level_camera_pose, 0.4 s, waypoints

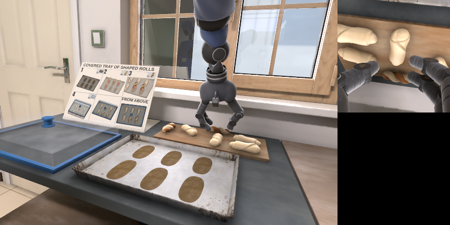R 188 195 662, 23 90 37, -93 9 36, 50, tips 0 -37 177, 15 36 178, -15 35 178. Base. Camera 281, 1 24 97, 100 -5 0
R547549416523590537407509536050t500500500i500500500m500500500 B500500500

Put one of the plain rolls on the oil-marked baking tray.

R547551415520593532407507536050i500499500
